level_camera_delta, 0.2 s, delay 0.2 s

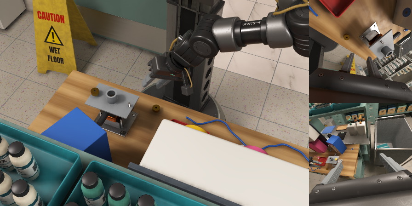R -452 544 982, -11 58 -81, -99 1 14, 110. L -12 834 722, -51 85 16, -85 -46 -26, 39. Camera 972, -1 79 61, 100 1 0

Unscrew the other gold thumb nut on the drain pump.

R500500500500500500500 L465464497452586494500
